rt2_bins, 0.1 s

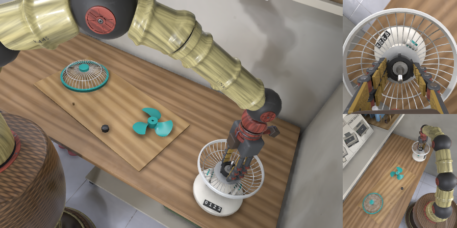R 256 -676 167, 0 0 -100, 84 54 0, 51. Camera -257 -541 866, 68 11 -72, 28 -95 12

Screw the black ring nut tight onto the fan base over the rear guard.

0 128 128 128 128 128 128 128
